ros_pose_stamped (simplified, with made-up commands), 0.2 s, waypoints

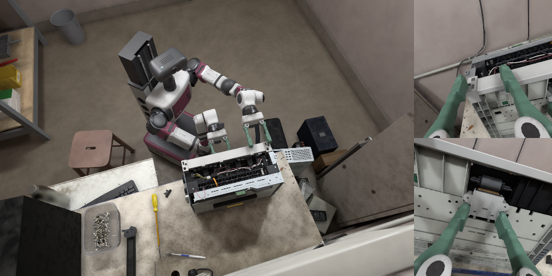R 502 -251 159, 69 -73 0, -73 -69 -1, 49. L 621 -161 266, 67 -74 -5, -75 -67 -4, 61. Camera 669 -622 1216, -23 36 -90, 87 48 -3
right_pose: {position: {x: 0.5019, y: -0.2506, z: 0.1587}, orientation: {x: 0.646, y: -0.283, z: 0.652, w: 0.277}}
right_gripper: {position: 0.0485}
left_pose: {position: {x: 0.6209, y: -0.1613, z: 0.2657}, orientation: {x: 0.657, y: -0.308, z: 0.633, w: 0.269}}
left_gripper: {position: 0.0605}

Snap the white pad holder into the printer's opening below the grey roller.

right_pose: {position: {x: 0.5052, y: -0.2526, z: 0.1529}, orientation: {x: 0.649, y: -0.282, z: 0.649, w: 0.279}}
right_gripper: {position: 0.0429}
left_pose: {position: {x: 0.6258, y: -0.1656, z: 0.2518}, orientation: {x: 0.672, y: -0.303, z: 0.616, w: 0.278}}
left_gripper: {position: 0.0603}
